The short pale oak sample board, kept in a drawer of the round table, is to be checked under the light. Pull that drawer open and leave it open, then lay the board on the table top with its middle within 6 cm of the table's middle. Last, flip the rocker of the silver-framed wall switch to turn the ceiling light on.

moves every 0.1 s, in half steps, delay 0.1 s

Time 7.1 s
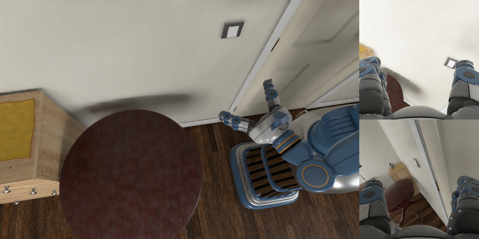C569 R694642404403507524524543587115t500428616i515570617m485570617e752580341 L548622309445511582579476556115t500572616i515429617m485429617e632572298

hold
R500504500 L500504500
R500514500e500514500 L500514500e500514500
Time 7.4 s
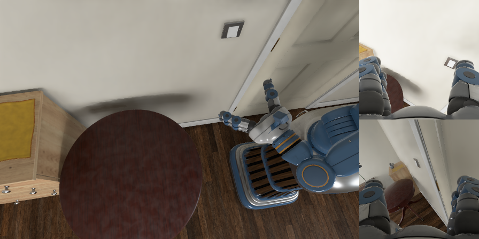C569 R694642404403507524524543587115t500428616i515570617m485570617e752580341 L548622309445511582579476556115t500572616i515429617m485429617e632572298

R500526500e500530498 L500526500e502530500
R500538500e500540500 L500538500e500540500
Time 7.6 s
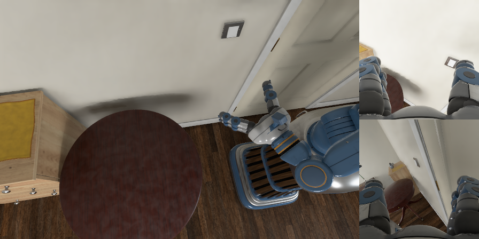C569 R694645404403507524524543587115t500428616i515570617m485570617e752581341 L548625309445511582579476556115t500572616i515429617m485429617e631573298

R500548500e499542506 L500548500e494542499
R500550500e499544506 L500550500e494542499
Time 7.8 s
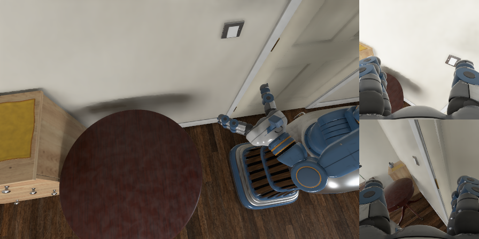C569 R694649404403507524524543587115t500428616i515570617m485570617e751585341 L548629309445511582579476556115t500572616i515429617m485429617e631577298

R500546500e501542504 L500546498e498542498
R500542500e500540500 L500542498e500540498
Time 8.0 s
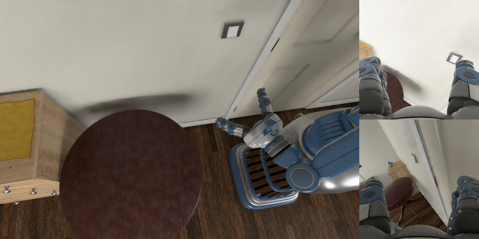C569 R694655404403507524525543587115t500428616i515570617m485570617e751590342 L548635309444511582579477556115t500572616i515429617m485429617e631582298

R500540498e500540500 L500540500e500540500
R500538498e500540498 L500538500e500540502
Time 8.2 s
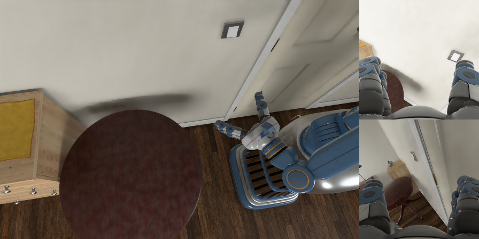C569 R694660404403507524525543587115t500428616i515570617m485570617e751595343 L548639308444511582579477556115t500572616i515429617m485429617e631586298

R500538500e500540498 L500538500e502540502
R500538500e500540498 L500540500e502540500
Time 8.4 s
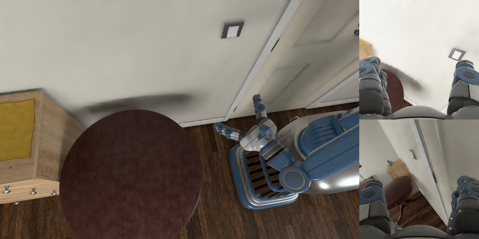C569 R694664404403507524524543587115t500428616i515570617m485570617e751599342 L548644308444511582579476556115t500572616i515429617m485429617e630591298

R502538500e500540498 L500540500e502540500
R500540500e500542500 L500540500e500540500
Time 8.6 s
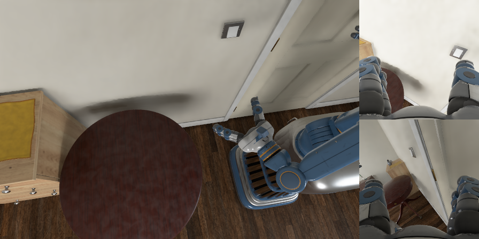C569 R694668404403507524524543587115t500428616i515570617m485570617e751604342 L548648309444511582579477556115t500572616i515429617m485429617e631595298

R500540500e500542500 L500538500e500540500
R500532500e501538494 L500532500e506540501
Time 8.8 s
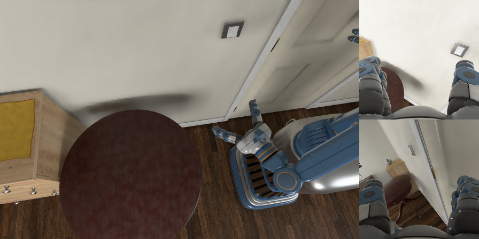C569 R694674404403507524524543587115t500428616i515570617m485570617e751610342 L548654309445511582579476556115t500572616i515429617m485429617e631602298

R500518500e502530487 L500520500e509532502
hold
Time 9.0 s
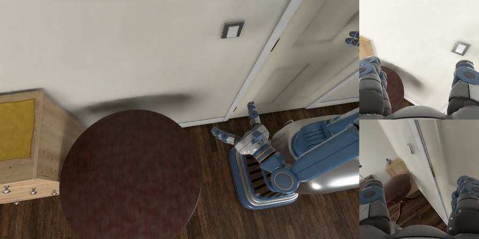C569 R694676404403507524524543587115t500428616i515570617m485570617e751612342 L548656309445511582579476556115t500572616i515429617m485429617e631604298

hold
hold
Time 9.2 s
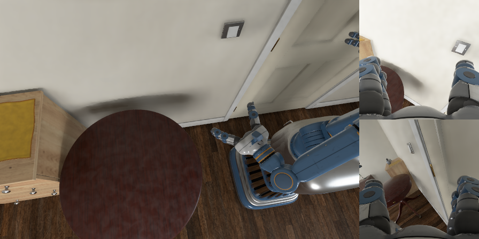C569 R694676404403507524524543587115t500428616i515570617m485570617e752614340 L548656309445511582579476556115t500572616i515429617m485429617e632606298

hold
hold
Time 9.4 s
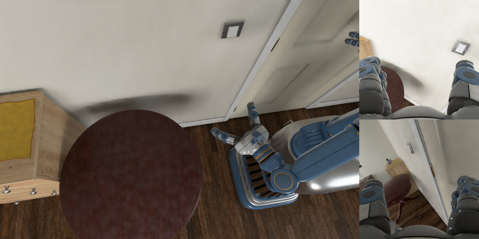C569 R694676404403507524524543587115t500428616i515570617m485570617e752614341 L548656309445511582579476556115t500572616i515429617m485429617e632606298

L489512508500500490500t500497500i500505500m500505500
L477526518498502478500t500490500i500510500m500510500
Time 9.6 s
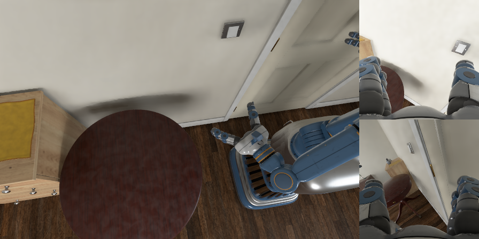C569 R694676404403507524524543587115t500428616i515570617m485570617e752614341 L548656309445512582579476557115t500572616i515430617m485430617e632606298

L466536527496502468500t500488500i500512500m500512500
L463544531493500465500t500489499i500511499m500511499
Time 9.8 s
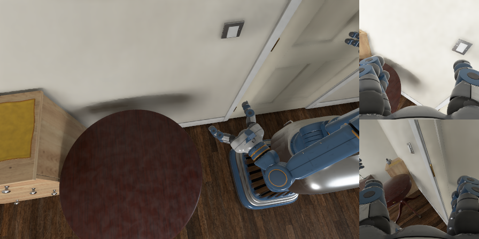C569 R694676404403507524524543587115t500428616i515570617m485570617e752614341 L545660311447518583577468556107t500566617i515437618m485437618e630606298

L466546535493498463500t500489499i500511499m500511499
L468548536491498463500t500489500i500511500m500511500
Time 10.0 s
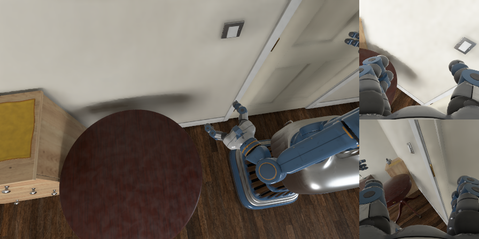C569 R694676404403507524524543587115t500428616i515570617m485570617e752614341 L541665315450527582571459557093t500559616i515443618m485443618e626606298

L468550536490496465500t500488500i500512500m500512500
L470554538490494465500t500496500i500503500m500503500
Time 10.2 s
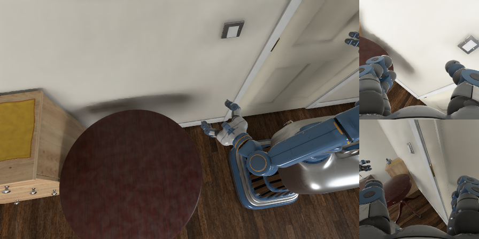C569 R694676404403507524524543587115t500428616i515570617m485570617e752614341 L537670319454536581565452559081t500553616i515449617m485449617e623607298

L475558539488494466500t500489499i500509499m500509499
L479560539484492466500t500497500i500503500m500503500
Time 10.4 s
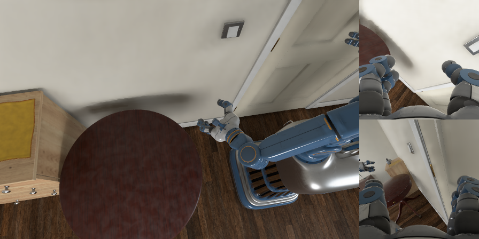C569 R694676404403507524524543587115t500428616i515570617m485570617e752614341 L534676323458546578556446562073t500549616i515453617m485453617e620608298

L481564538482490469500t500492500i500507500m500507500
L485570539480488471500t500501500i500500501m500500501
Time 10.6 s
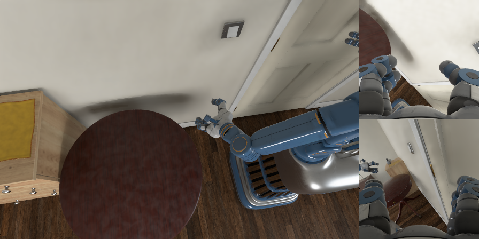C569 R694676404403507524524543587115t500428616i515570617m485570617e752614341 L532683328462556574547443567066t500545616i515456617m485456617e616608298

L491574538479488473500t500501500
L494580536477486474500i500499500m500499500
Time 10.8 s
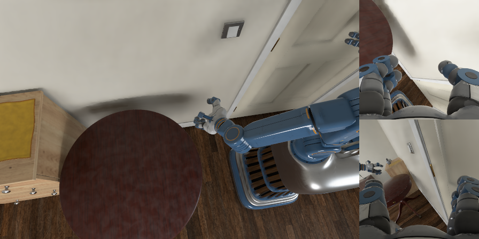C569 R694676404403507524525543587115t500428616i515570617m485570617e752614341 L530691332465565568538444573063t500544616i515457618m485457618e612610298

L500588533474484478500
L505592528470484483500
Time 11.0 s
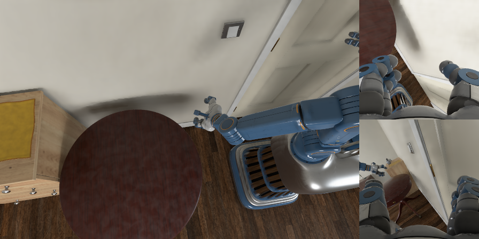C569 R694676404403507524525543587115t500428616i515570617m485570617e752614341 L529701336469574560529447580065t500545616i515457618m485457618e608611299

L511598518469482487500
L516602511468482492500
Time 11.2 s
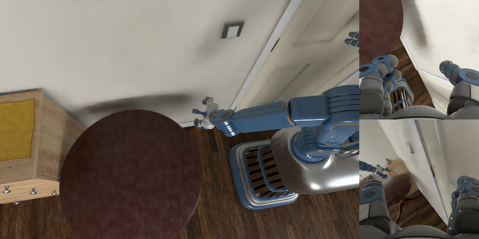C569 R694676404403507524525543587115t500428616i515570617m485570617e752614341 L530711339470582549521455587065t500545616i515457617m485457617e603613300

L517590503473486497500
L516576497478488502500
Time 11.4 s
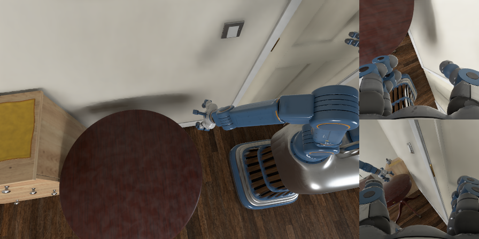C569 R694676404403507524525543587115t500428616i515570617m485570617e752614341 L532722340470588537514465593065t500545616i515457617m485457617e598615301

L517572491478488504500
L520578486477488508500
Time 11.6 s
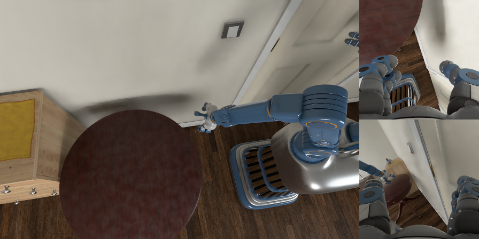C569 R694676404403507524525543587115t500428616i515570617m485570617e752614341 L534730340467590529510473596065t500545616i515457617m485457617e593618303

L521584484477490510500e462532560
L524588473476490515500e455542563
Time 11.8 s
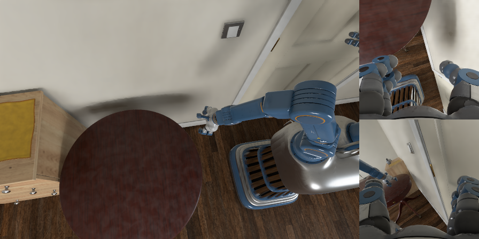C569 R694676404403507524525543587115t500428616i515570617m485570617e752614341 L536739338463591520507482598065t500545616i515457617m485457617e589621308

L526592463475488519500
L528596452474488523500
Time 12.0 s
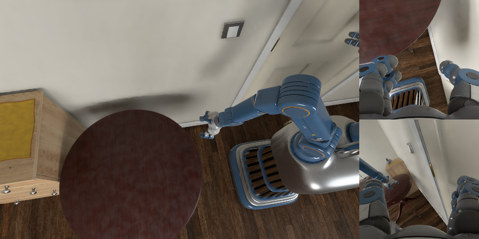C569 R694676404403507524525543587115t500428616i515570617m485570617e752614341 L538749335457590510504491599065t500545616i515457617m485457617e584625314

L527598450476490525500
L527596446478492526500
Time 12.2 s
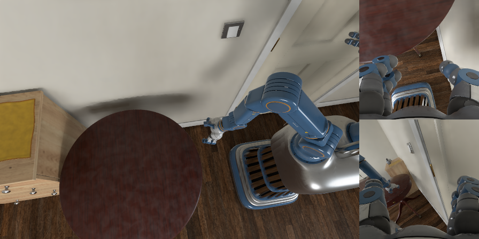C569 R694676404403507524525543587115t500428616i515570617m485570617e752614341 L541759330449586500501501600065t500545616i515457617m485457617e578633321

L526592440479492528500
L527590436479494530500
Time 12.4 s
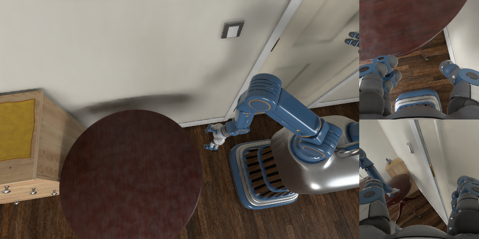C569 R694676404403507524525543587115t500428616i515570617m485570617e752614341 L544770324441580492498508600065t500545616i515457617m485457617e570645328

L525588434482494534500
L524586431482496534500
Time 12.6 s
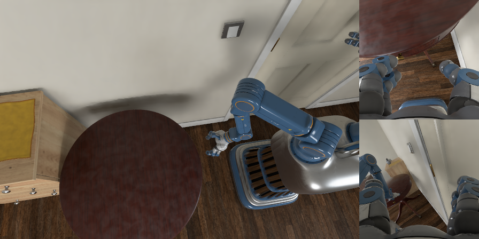C569 R694676404403507524525543587115t500428616i515570617m485570617e752614341 L547779318432572485495515599065t500545616i515457617m485457617e564662335

L523584429482498534500
L522576431486498533500e507668507
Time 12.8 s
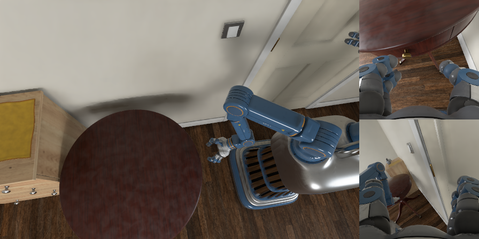C569 R694676404403507524525543587115t500428616i515570617m485570617e752614341 L550791309422559479491522597065t500545616i515457617m485457617e561691339

L517566440489498528500e523644506
L513544459491498520500
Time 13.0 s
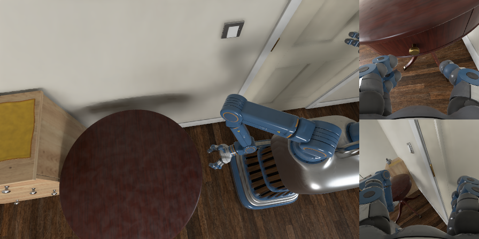C569 R694676404403507524525543587115t500428616i515570617m485570617e752614341 L552797303417551477488524596065t500545616i515457617m485457617e562700339

hold
L501502496
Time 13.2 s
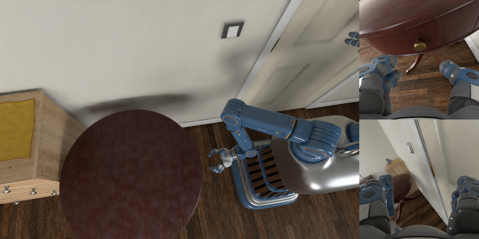C569 R694676404403507524525543587115t500428616i515570617m485570617e752614341 L553801300414546476486526596065t500545616i515457617m485457617e565711340

hold
Lt500499500i500501500m500501500
L489504498t500494500i500506500m500506500
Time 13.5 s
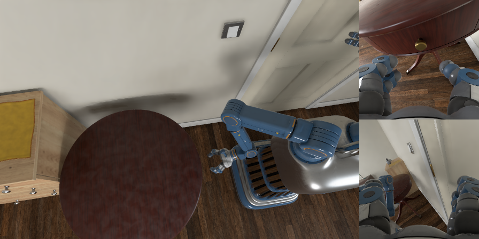C569 R694676404403507524524543587115t500428616i515570617m485570617e752614341 L553801300414545475486526596065t500545616i515457617m485457617e565712339

L473510495t500488500i500512500m500512500
L458514493t500488500i500512500m500512500
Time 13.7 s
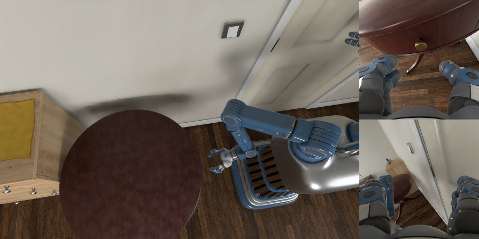C569 R694676404403507524524543587115t500428616i515570617m485570617e752614341 L552801300414545475486526596063t500544616i515458617m485458617e565712339

L454516492t500488500i500512500m500512500
L456516492t500488500i500513500m500513500
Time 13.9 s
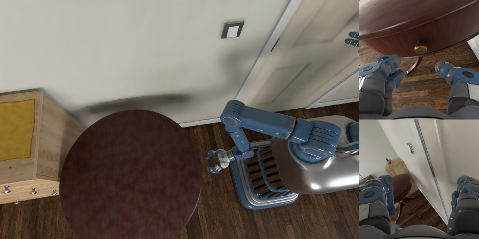C569 R694676404403507524524543587115t500428616i515570617m485570617e752614341 L547803299414545475486526596048t500536616i515465618m485465618e564711338

L462512493t500488500i500513500m500513500
L471510495t500490500
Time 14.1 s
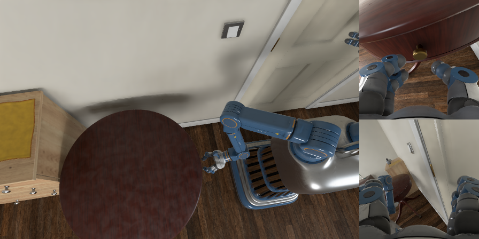C569 R694676404403507524524543587115t500428616i515570617m485570617e752614341 L542805298414545475486526596036t500530616i515471618m485471618e563711336

L477506496t500493497i500507497m500507497
L481504495t500498499i500503499m500503499
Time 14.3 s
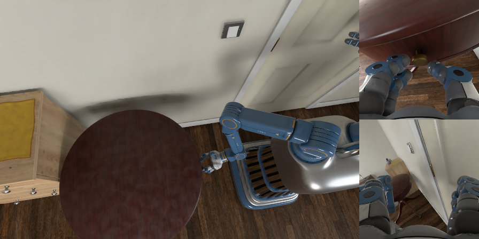C569 R694676404403507524524543587115t500428616i515570617m485570617e752614341 L539806298414545475486526596022t500523616i515478618m485478618e563711335

L483504495t500496498i500504498m500504498
R500500498 L485502495t500488494i500510496m500509496
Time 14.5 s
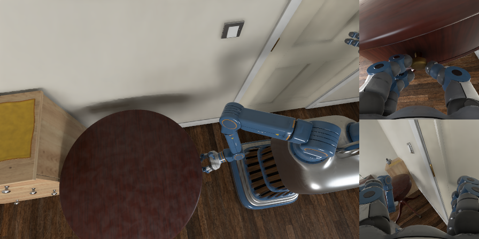C569 R694676404403507524524543587115t500428616i515570617m485570617e752614341 L537806298414546475486526596019t500522615i515480617m485481617e562711335

Lt500480488i499517491m500515492
Lt500479486i499518490m500515491
